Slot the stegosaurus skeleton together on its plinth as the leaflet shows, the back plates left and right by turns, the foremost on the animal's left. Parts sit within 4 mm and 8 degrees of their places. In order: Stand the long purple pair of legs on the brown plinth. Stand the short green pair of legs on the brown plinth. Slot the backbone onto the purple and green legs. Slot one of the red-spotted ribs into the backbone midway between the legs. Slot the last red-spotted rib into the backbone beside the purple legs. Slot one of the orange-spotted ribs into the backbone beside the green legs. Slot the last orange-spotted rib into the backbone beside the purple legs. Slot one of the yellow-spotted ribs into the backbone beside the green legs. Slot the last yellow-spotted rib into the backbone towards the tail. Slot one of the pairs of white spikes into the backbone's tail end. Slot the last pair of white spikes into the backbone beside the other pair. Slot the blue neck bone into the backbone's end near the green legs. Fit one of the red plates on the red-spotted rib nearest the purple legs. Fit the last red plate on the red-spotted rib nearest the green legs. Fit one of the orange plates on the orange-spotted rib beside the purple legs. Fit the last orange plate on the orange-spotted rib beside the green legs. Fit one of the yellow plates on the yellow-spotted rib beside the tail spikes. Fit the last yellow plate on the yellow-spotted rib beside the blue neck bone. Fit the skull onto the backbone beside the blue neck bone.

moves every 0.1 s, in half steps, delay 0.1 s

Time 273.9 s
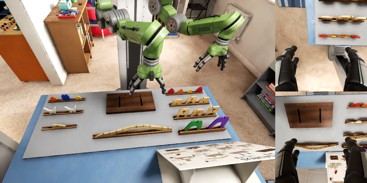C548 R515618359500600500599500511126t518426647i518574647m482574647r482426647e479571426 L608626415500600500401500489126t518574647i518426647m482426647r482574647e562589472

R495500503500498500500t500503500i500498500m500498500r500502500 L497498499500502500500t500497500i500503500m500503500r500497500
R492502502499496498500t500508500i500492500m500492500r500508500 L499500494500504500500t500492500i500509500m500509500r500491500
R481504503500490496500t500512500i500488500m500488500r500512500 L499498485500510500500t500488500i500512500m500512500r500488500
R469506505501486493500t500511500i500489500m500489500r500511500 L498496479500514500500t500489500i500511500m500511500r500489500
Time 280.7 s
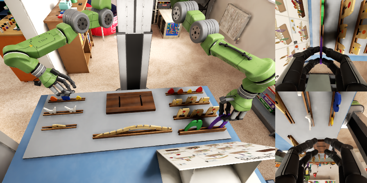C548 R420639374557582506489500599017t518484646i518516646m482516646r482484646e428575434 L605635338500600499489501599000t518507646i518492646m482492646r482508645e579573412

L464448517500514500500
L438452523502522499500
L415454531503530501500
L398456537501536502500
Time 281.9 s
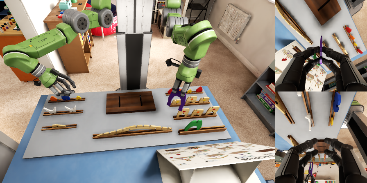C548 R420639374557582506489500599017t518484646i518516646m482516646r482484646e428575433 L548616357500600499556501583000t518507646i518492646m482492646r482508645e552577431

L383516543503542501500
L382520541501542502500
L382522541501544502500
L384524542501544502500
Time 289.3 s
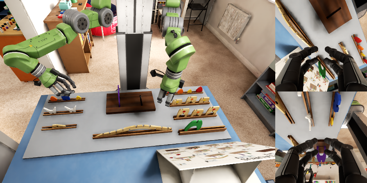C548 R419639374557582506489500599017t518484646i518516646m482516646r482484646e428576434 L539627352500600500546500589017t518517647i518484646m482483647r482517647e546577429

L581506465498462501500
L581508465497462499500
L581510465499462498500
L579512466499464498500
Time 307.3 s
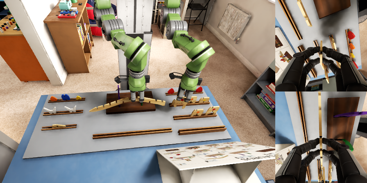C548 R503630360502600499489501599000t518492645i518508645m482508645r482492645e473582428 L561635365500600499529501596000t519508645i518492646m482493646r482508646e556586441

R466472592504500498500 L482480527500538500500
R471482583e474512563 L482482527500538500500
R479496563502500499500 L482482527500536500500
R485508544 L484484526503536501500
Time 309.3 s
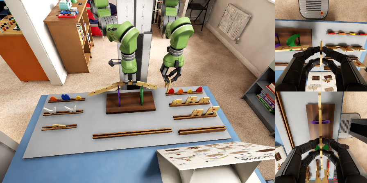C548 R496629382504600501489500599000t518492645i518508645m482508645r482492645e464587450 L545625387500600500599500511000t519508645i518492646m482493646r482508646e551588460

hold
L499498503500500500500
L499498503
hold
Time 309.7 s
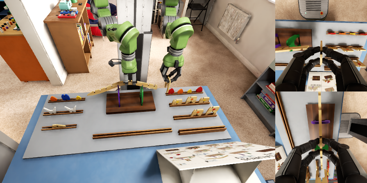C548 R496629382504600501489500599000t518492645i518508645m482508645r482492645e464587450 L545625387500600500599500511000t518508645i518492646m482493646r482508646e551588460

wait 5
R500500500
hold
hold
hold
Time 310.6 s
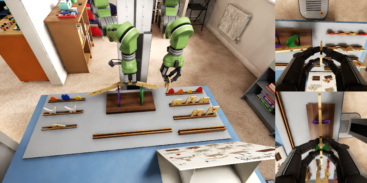C548 R496629382504600501489500599000t518492645i518508645m482508645r482492645e464588450 L545625387500600500599500511000t518508645i518492646m482493646r482508646e551588460

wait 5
R500500504
R500502504
R499510503
R499516503
R499518503
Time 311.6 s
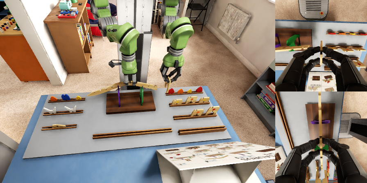C548 R496631382504600501489500599000t518492645i518508645m482508645r482492645e464588450 L545625387500600500599500511000t518508645i518492646m482493646r482508646e551588460

R499518503
R499514503
R499510503
R498510501
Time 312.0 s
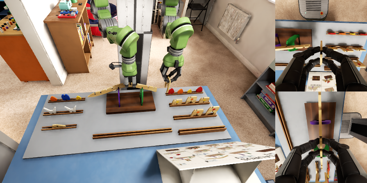C548 R496633382504600500489500599000t518492645i518508645m482508645r482492645e464590450 L545625387500600500599500511000t518508645i518492646m482493646r482508646e551588460

R498512501
R496512502
R496510502
R497508504
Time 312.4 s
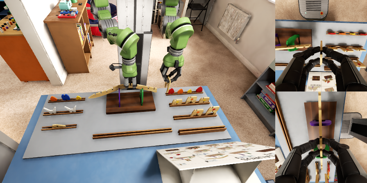C548 R496635382504600500489500599000t518492645i518508645m482508645r482492645e464591450 L545625387500600500599500511000t518508645i518492646m482493646r482508646e551588460

R497510504
R497512504
R496512502
R497514504499500503500
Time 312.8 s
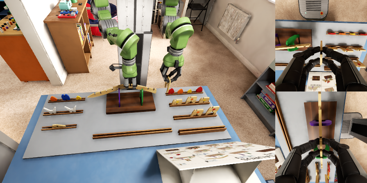C548 R496635382504600500489500599000t518492645i518507645m482508645r482492645e464592451 L545625388500600500599500511000t518508645i518492646m482493646r482508646e551588460

R499518503501500506500
R499520503501500506500
R497524504500500504500
R495518503501500502500
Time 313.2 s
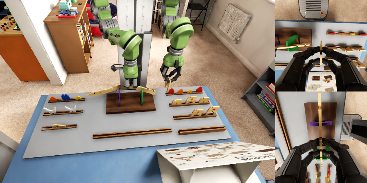C548 R496637382500600499489501599000t518492645i518507645m482508645r482492645e464592450 L546625388500600500599500511000t518508645i518492646m482493646r482508646e551588460

hold
hold
R495516503
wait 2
R496508502
R499500503
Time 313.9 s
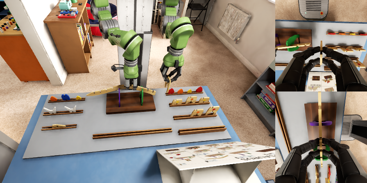C548 R496637382500600499489501599000t518492645i518507645m482508645r482492645e465592450 L545625388500600500599500511000t518508645i518492646m482493646r482508646e551588460

R501498502
R504498503
hold
hold
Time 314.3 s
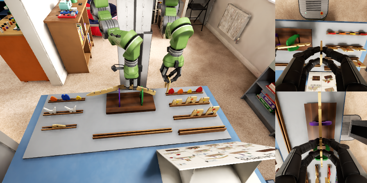C548 R497637382499600500489500599000t518492645i518507645m482508645r482492645e465592450 L545625387500600500599500511000t518508645i518492646m482493646r482508646e551588460

R502500504 Lt501477487r500464475
R502502504500500496500
R501506502
R498506501501500493500
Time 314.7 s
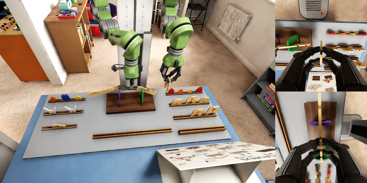C548 R497637382500600500489500599000t518492645i518507645m482508645r482492645e465592450 L545625387500600500599500511000t519508645i518492646m482493646r482508646e551588460

hold
R499506503
hold
hold
hold
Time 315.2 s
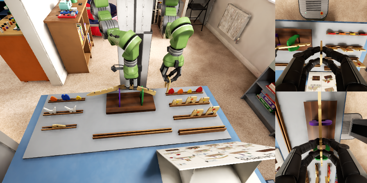C548 R497637382502600500489500599000t518492645i518507645m482508645r482492646e464592450 L545625387500600500599500511000t519508645i518492646m482493646r482508646e551588460

R496506502
hold
R494504501
hold
R494502501
R496500502
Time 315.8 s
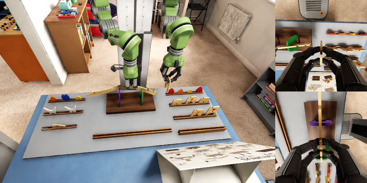C548 R497637382502600500489500599000t518492645i518507645m482508645r482492645e464592450 L545625388500600500599500511000t519508645i518492646m482493646r482508646e551588460

R496498502
R499496503
R499496503
hold
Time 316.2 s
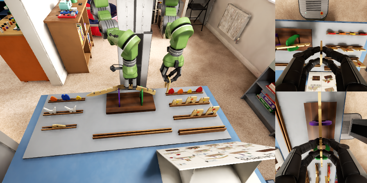C548 R496636382502600500489500599000t518492645i518507645m482508645r482492646e464592450 L545625387500600500599500511000t519508645i518492646m482493646r482508646e551588460

hold
hold
R501494502499500503500
R503492501498500505500
R504492503
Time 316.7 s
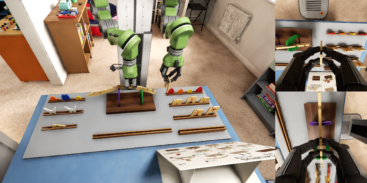C548 R496636382501600500489500599000t518492645i518507645m482507645r482492645e464592450 L545625387500600500599500511000t519508645i518492646m482493646r482508646e551588460

R502494504499500503500
R502496504
R504496503500500500500
hold
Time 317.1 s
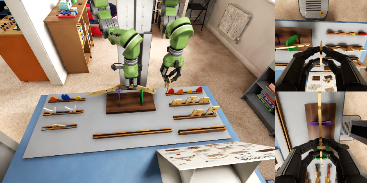C548 R496636382499600500489500599000t518492645i518507645m482507645r482492645e465591450 L545625387500600500599500511000t519508645i518492646m482493646r482508646e551588460

R503498501
hold
R501498502
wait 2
R502498504
R504498503
R506498503
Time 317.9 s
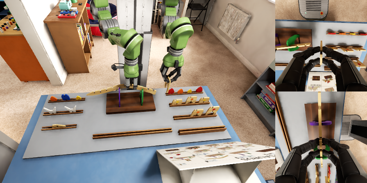C548 R497636382499600500489500599000t518492645i518507645m482507645r482492645e465591450 L545625387500600500599500511000t519508645i518492646m482493646r482508646e551588460

R506498503
R504500503
R503502501
R501504502
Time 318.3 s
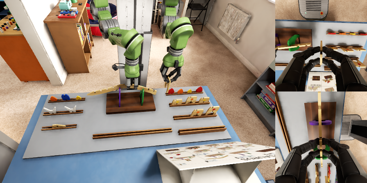C548 R498636382499600500489500599000t518492645i518507645m482508645r482492645e465591450 L545625387500600500599500511000t519508645i518492646m482493646r482508646e551588460

R501506502
R499506503
R499506503501500497500
R496506502500500496500 Lt499477487i501535476m501537474r501464475
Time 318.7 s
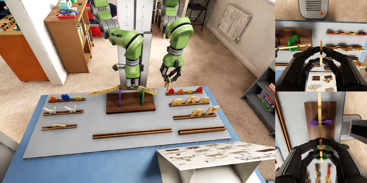C548 R498636382499600500489500599000t518492645i518507645m482508645r482492645e465592450 L545625387500600500599500511000t519508645i518492646m482493646r482508646e551588460

R496506502500500496500
hold
R498504501501500497500
hold
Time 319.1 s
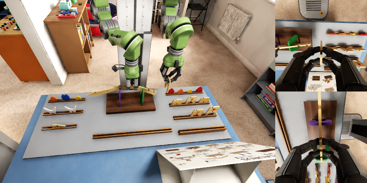C548 R498637382501600500489500599000t518492645i518507645m482508645r482492645e465592450 L545625388500600500599500511000t518508645i518492646m482493646r482508646e551588460

hold
hold
R496504502501500497500
R496506502500500496500
R496510502501500493500r500535476
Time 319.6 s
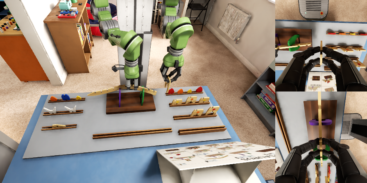C548 R498637382502600500489500599000t518492645i518507645m482508645r482492645e465592450 L545625387500600500599500511000t518508645i518492646m482493646r482508646e551588460

hold
R496510502
R496510502501500497500
hold
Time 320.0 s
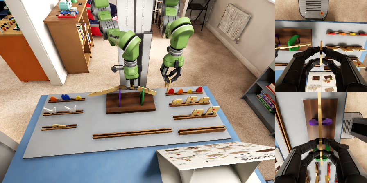C548 R498638382504600500489500599000t518492645i518507645m482508645r482492645e464593450 L545625388500600500599500511000t518508645i518492646m482493646r482508646e551588460

R496508502
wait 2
R498504501
R499502503
R501502502
hold
R502502504
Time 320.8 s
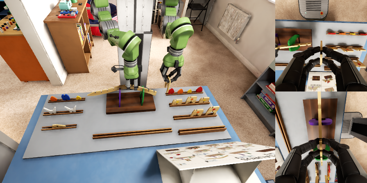C548 R498637382504600500489500599000t518492645i518507645m482508645r482492645e464593450 L545625387500600500599500511000t518508645i518492646m482493646r482508646e551588460

hold
R501504502
hold
R499506503
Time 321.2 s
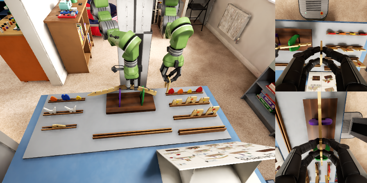C548 R498638382504600500489500599000t518492645i518507645m482508645r482492645e464593450 L545625387500600500599500511000t518508645i518492646m482493646r482508646e551588460

R499508503
Ri500466478
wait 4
R499504503500500500500
R501502502500500504500
R501500502500500504500
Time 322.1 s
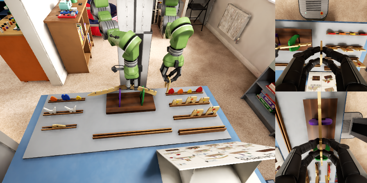C548 R498638382503600500489500599000t518492645i518507645m482508645r482492645e464593450 L545625387500600500599500511000t518508645i518492646m482493646r482508646e551588460

R501498502500500504500
R501496502
hold
hold
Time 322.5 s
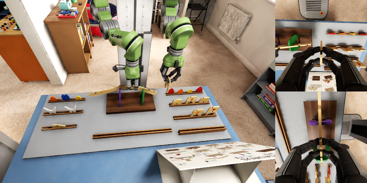C548 R498637382500600500489500599000t518492645i518507645m482508645r482492645e465592450 L545625387500600500599500511000t518508645i518492646m482493646r482508646e551588460

hold
R501496502
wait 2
R499500503
R499502503500500496500
R498506501499500494500
R496508502501500493500
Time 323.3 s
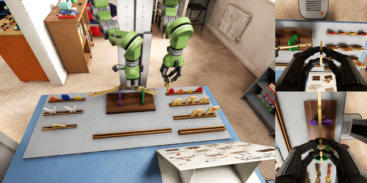C548 R498637382501600500489500599000t518492645i518507645m482508645r482492645e465593450 L545625387500600500599500511000t518508645i518492646m482493646r482508646e551588460

R496512502502500495500
R496514502502500495500
hold
hold
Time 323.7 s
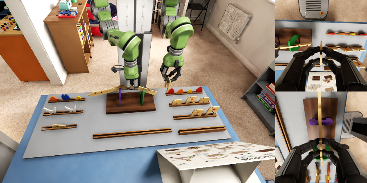C548 R498638382505600500489500599000t518492645i518507645m482508645r482492645e464594450 L545625388500600500599500511000t518508645i518492646m482493646r482508646e551588460

hold
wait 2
R498508501501500502500
R501504502500500504500
R501498502499500507500
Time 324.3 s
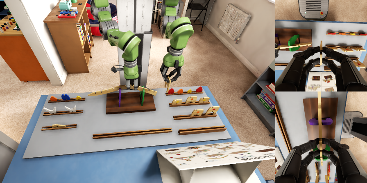C548 R498638382504600500489500599000t518492645i518507645m482508645r482492645e464593450 L545625388500600500599500511000t518508645i518492646m482493646r482508646e551588460

R501496502499500507500
R501496502500500504500
R504496503
hold
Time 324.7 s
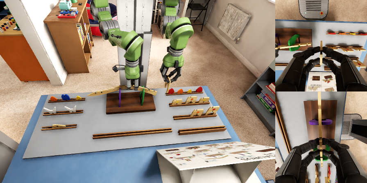C548 R498637382500600500489500599000t518492645i518508645m482508645r482492645e465592450 L545625387500600500599500511000t518508645i518492646m482493646r482508646e551588460

hold
R501498502499500498500
R501502502500500496500
R499504503500500496500
